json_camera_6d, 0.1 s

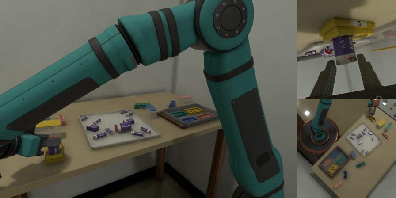R -291 121 571, 28 14 95, -94 -15 30, 38. Camera 367, 6 -95 -29
{"arm": {"position": [-0.291, 0.121, 0.571], "rotation": [-0.184, 0.979, -0.090, -0.941, -0.149, 0.303], "gripper": 0.038}}

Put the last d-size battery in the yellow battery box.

{"arm": {"position": [-0.273, 0.089, 0.580], "rotation": [-0.210, 0.973, -0.100, -0.925, -0.165, 0.341], "gripper": 0.038}}
